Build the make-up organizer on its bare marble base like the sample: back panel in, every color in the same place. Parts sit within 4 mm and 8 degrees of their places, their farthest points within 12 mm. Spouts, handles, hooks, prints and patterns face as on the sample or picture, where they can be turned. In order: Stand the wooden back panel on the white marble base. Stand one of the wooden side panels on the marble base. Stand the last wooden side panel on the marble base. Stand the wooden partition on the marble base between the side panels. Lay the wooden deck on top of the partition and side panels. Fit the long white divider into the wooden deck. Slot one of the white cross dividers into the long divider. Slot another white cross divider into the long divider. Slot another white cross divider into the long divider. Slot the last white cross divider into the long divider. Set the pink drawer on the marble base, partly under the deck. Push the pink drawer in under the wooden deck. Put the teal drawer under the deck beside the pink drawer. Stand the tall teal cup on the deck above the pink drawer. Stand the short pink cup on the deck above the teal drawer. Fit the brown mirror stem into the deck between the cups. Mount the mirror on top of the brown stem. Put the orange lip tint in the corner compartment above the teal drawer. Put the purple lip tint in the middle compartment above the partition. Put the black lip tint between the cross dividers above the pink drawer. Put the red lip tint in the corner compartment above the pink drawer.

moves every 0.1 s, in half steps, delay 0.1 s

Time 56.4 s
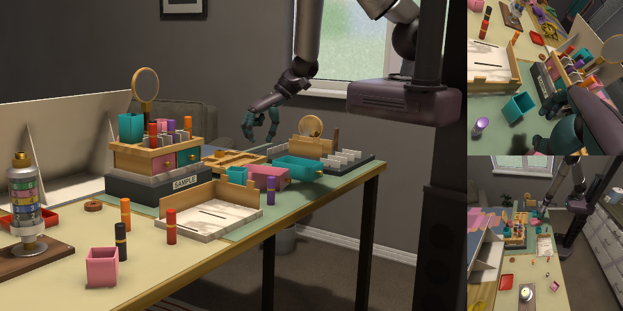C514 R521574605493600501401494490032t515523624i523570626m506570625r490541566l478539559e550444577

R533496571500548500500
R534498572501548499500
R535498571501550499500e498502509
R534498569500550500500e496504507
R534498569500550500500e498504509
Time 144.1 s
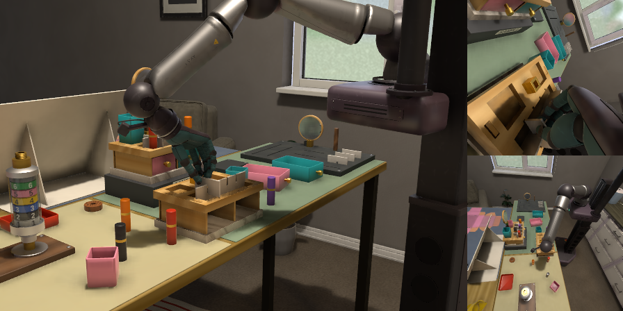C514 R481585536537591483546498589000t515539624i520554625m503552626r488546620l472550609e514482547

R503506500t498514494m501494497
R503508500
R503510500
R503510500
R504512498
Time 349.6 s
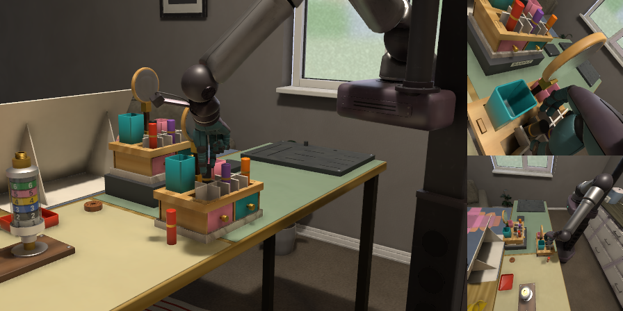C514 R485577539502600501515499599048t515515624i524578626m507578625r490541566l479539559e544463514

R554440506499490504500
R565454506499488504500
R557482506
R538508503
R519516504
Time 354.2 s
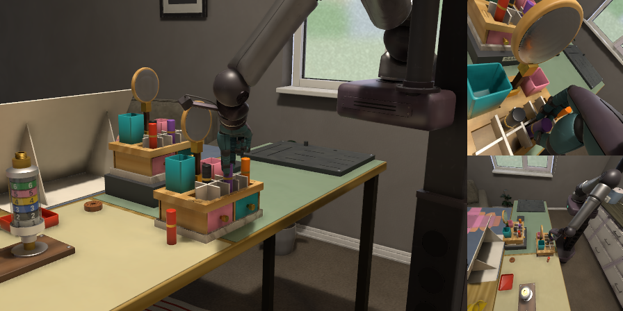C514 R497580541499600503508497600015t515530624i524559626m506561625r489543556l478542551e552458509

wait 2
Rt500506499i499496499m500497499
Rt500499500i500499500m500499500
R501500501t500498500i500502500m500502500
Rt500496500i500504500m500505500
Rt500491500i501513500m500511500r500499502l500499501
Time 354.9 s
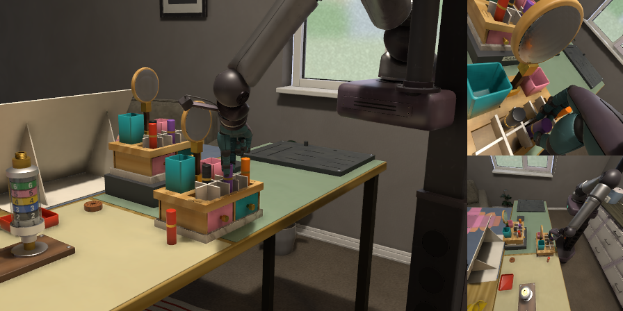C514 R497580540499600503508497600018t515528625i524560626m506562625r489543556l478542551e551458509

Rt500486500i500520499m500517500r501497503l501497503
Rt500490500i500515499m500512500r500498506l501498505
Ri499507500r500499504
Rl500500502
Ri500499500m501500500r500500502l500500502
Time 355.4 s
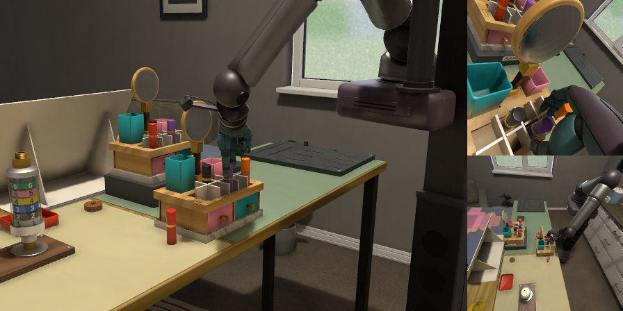C514 R497580541499600503508497600049t515515625i524579626m506578625r490540562l479539556e551458509

Rr500500502
Rr500500502
Rr500500502l501500502
Rr500500502
R503486500r500500502
R503466500l500500501
R494444495500492500500
R482432487499480499500
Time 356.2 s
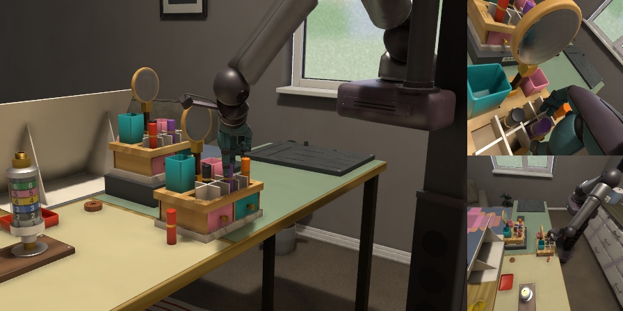C514 R497578540499600503508497600048t515515625i524578625m507578625r490540566l479539559e552457510

R469434474499468499500
R458450466499460499500
R450468459500456500500
R446486455500452500500
R443496453499452501500
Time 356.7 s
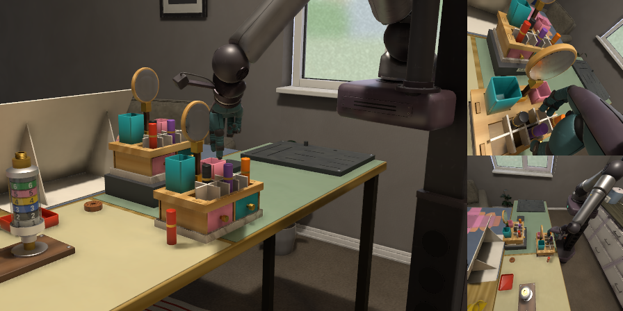C514 R491567535499600502487498599048t515515625i524578625m507578625r490540566l479539559e557450512

R443504453499452501500e487512502
R444510454499452501500e483516501
R444516454500452500500
R446522455499452499500
R449530455499452499500
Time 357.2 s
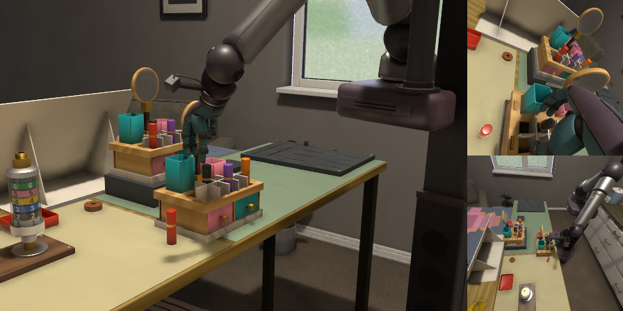C514 R477568525499600501452499587048t515515625i524578625m507578625r490540566l479539559e554453512

R452538461497452500500
R458546466499452501500
R465558470499452501500
R472570474500456500500
R481576482500466500500
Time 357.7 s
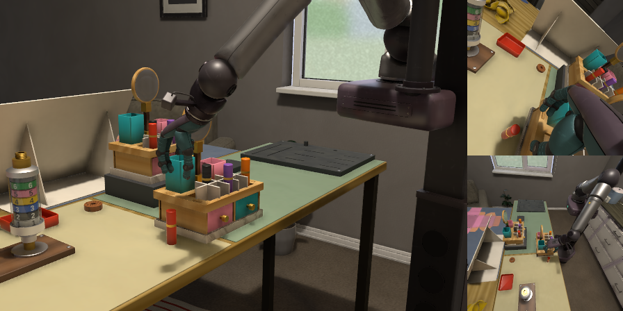C514 R468578517500600500425500566048t515515625i524578625m507578625r490540566l479539559e549461510

R490574490
R497556497
R500532500
R501514501
hold
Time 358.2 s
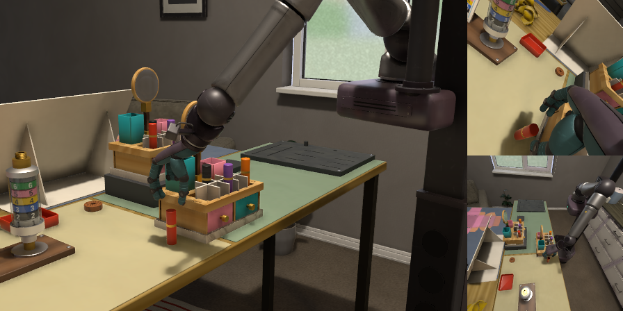C514 R466589515500600500418500557048t515515625i524578625m507578625r490540566l479539559e546469508

hold
hold
R503520500499498499500t500506500i500495500m500495500
R503542500
R503554500i500495500m500495500
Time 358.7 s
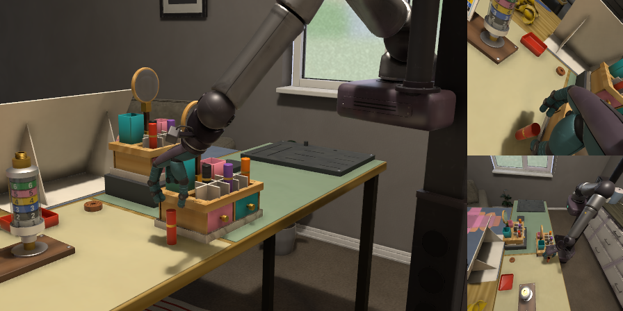C514 R466592515500600500418500557043t515518625i524576625m507576625r490540566l479539559e546470507

R500548500t500505500i500495500m500495500
R501532501t500505500i500495500m500495500
Rt500505500i500495500m500495500
Rt500506500i500495500m500495500
Rt500506500i500495500m500495500
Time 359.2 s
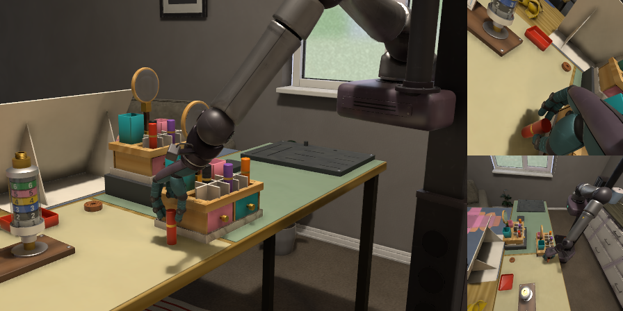C514 R466599515500600500417501556028t515525625i524568625m507568625r490540566l479539559e544477505

Rt500506500i500495500m500495500
Rt500505500i500495500m500495500
Ri500495500m500494500
Rt500501500i500494500m500500499
Rt500506498i499498499m500498498
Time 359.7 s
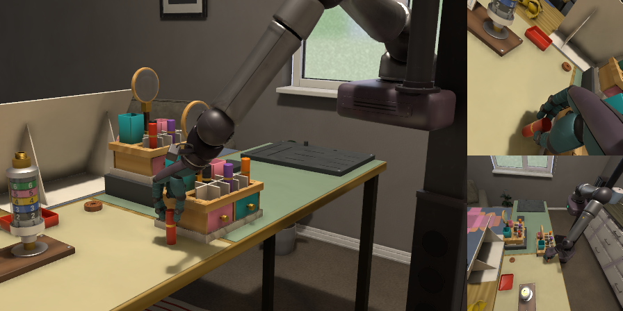C514 R466599515500600500417500556017t515529625i524561626m507562626r490540566l479539559e544477505

Rt501512497i499498499m499496498r500500498l500500498
Rt501515495i499497498m499494498r500500497l501500497
Rt501512497
R503490500t501510497i499495498r500500497l501501497
R503480500r500500497
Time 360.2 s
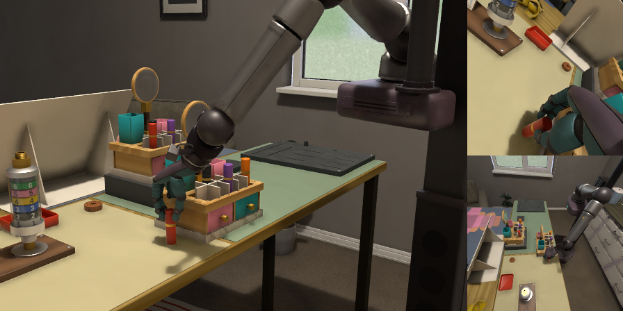C514 R466599515500600500417501556015t515532625i524562625m506563625r490540563l479539557e544477505

R501470501l501501498
R500466500r500500497l500500498
R501472501
Rr500501497l500500498
hold
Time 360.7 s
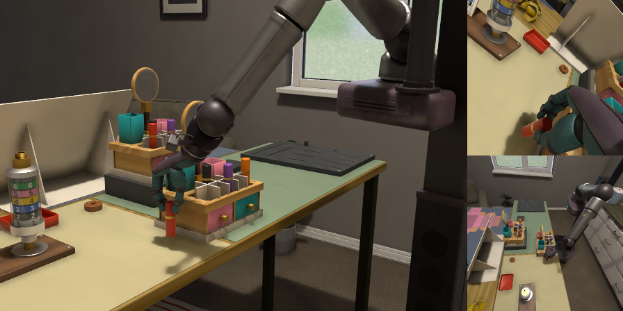C514 R466594515500600500417501556015t515531625i524561625m506562625r490540559l479540553e545473507

hold
Rt500510497r500501498l500501499
hold
R501484501
R501458501500498500500r499502499l500501499
R507424504501494501500
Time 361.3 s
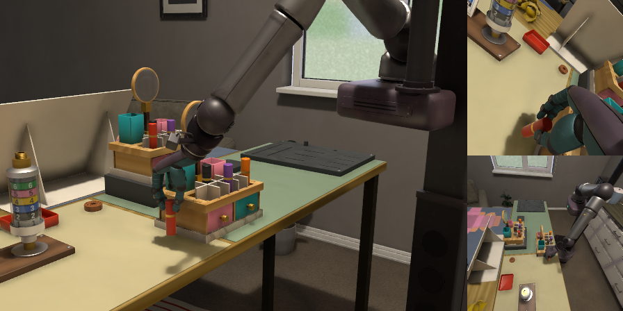C514 R466594515500600500417501556015t515531624i524561625m506562625r490542556l478541551e545472507

R516394506501488501500e529412530
R535382518501484501500e545396534
R555380529501482501500e562388536
R578400542503484500500e575400525
R595426550503484500500e581418510
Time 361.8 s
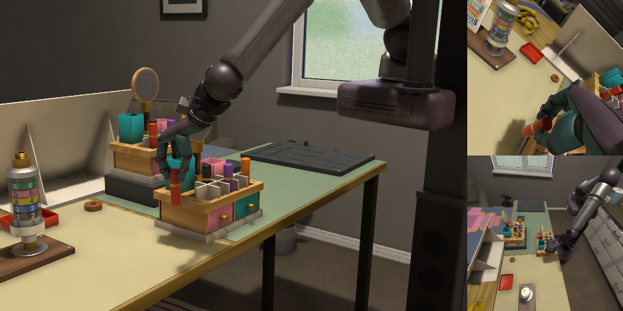C514 R471572518499600501413499549015t515531624i524561625m506562625r490543556l478542551e556450513

R592464547503488500500e569452490
R571500535t501512497i499494499m500494498e546488471
R545518522e523510469
R522518512e508514477
Re501508490
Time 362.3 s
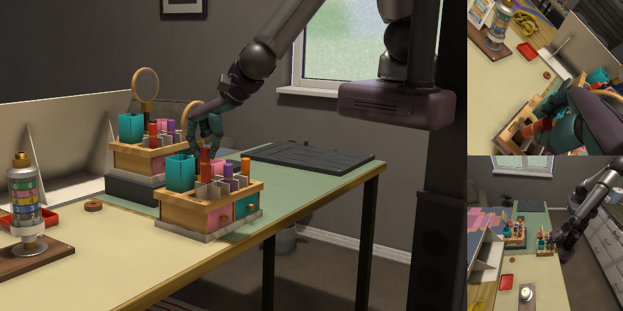C514 R485567525499600502410498543015t515532625i524561626m506562625r490543556l478542551e565445510

hold
Rt500510497i499495498
hold
Rm500495498
hold
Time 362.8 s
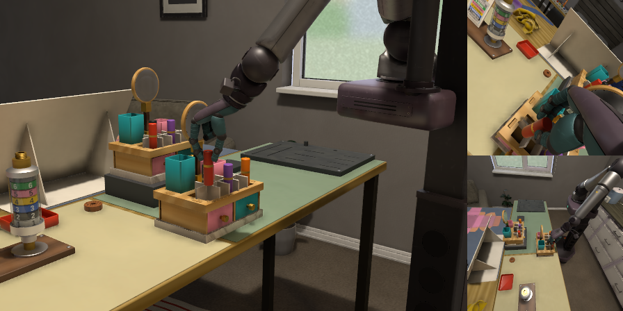C514 R486568526499600502410498543015t514531625i524561625m506562625r490543556l478542551e566446508

Re495498506
R501500501e489494517
Re481488529
Re477484539
Re474482546
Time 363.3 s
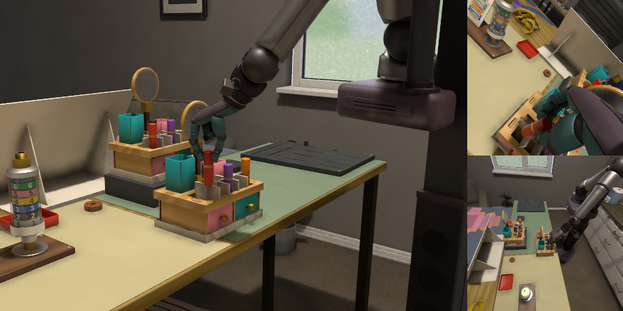C514 R486568526499600502410499543015t514531625i524561625m506562625r490543556l478542551e564445512

Re470482554
Re466482561
Re464482565
R501500501e464488562
R501510501499498501500e470500538
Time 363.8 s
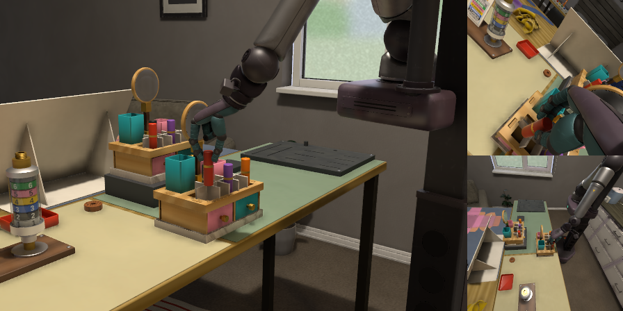C514 R486568526499600502410498543015t514531625i524561625m506562625r490543556l478542551e559442521

R501520501
R503532500499500501500
R503540500
R503540500
R501538501
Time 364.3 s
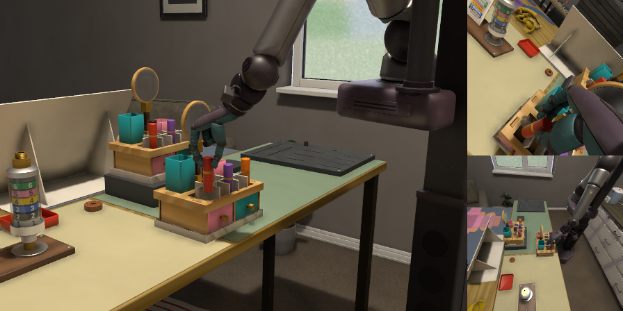C514 R486573526499600501410498543015t514531625i524561625m506562625r490543556l478542551e554444524

R501530501t502510497
R501522501
R503516500
R503510500
hold
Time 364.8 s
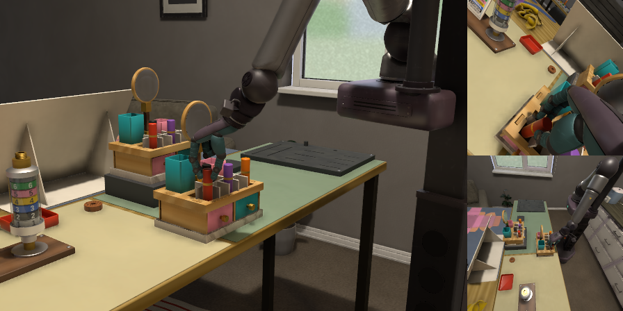C514 R486579526498600501410498543015t515531624i524561625m506562625r490543556l478542551e551448520

R501502501
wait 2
Rt500508498i499497499m500496499
Rt500502500i500499500m500499500
Rt500499500i500501500m500501500
Rt500497500i500503500m500504500
Rt500495500i500506500m500506500
Rt500482500i500519500m500518500r500499502l500499501
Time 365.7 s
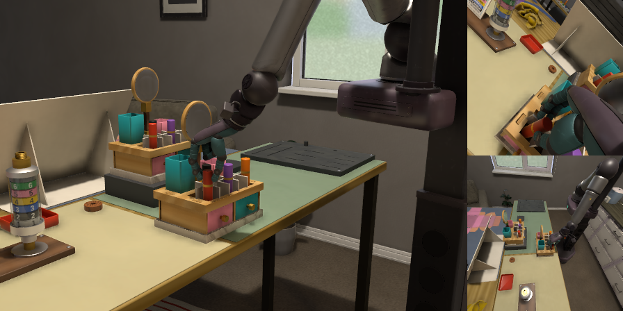C514 R486580526499600501410498543022t515528625i524564625m506566625r490543556l478542551e551449519

Rt500477500i500524500m500523500r500498506l501498505
Rr500498504l501498504
Rr500498507l501498504
Rl501499505
Rr500499505
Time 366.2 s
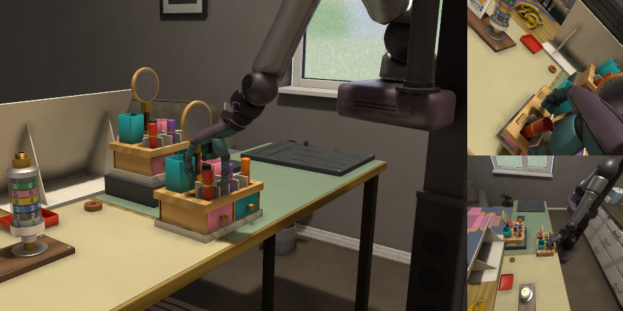C514 R486580526498600501410498543068t515505625i524588625m506588625r490540564l479539557e551449519

hold
Rr500500501
Rt500501500
R504494501
R504474501
R503450497
R501424484
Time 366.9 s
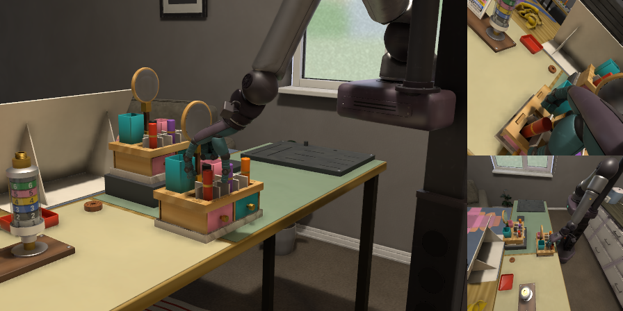C514 R486578526498600501410498543068t515505625i524588625m506588625r490540566l479539559e552447521

R497408465
R495412432
R492426408
R495444403
R497458412
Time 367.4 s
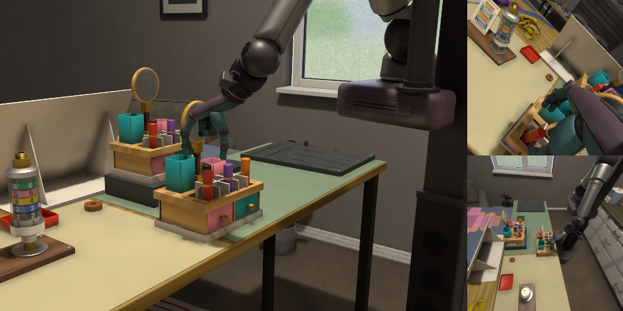C514 R485562515498600501410498543068t515505625i524588625m506589625r490540566l479539559e558438527

R501474443
R502486472
hold
hold
hold
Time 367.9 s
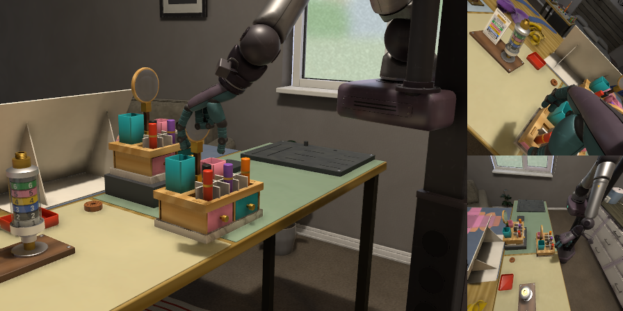C514 R484558505499600502410498543068t515505625i524588625m506589625r490540566l479539559e558438527

hold
hold
hold
hold
hold
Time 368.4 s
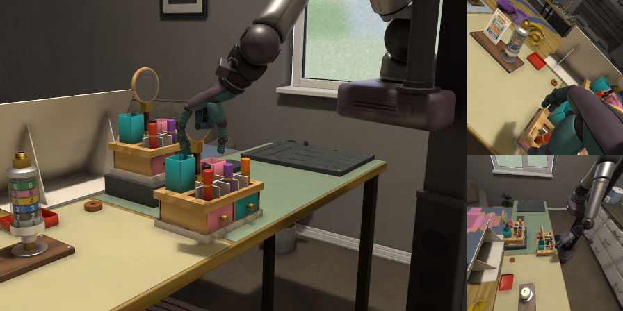C514 R484558505498600501410498543068t515505625i524588625m506589625r490540566l479539559e558438527

hold
hold
hold
hold
hold
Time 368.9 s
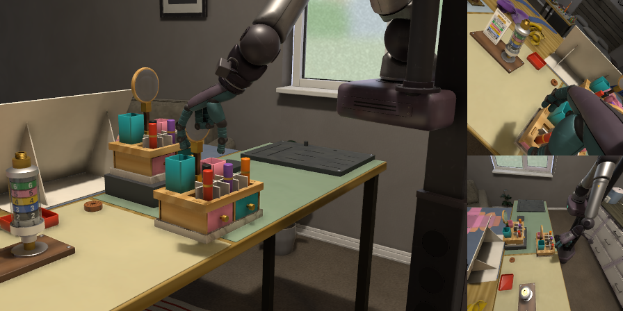C514 R484558505498600501410498543068t515505625i524588625m506589625r490540566l479539559e558438527

done
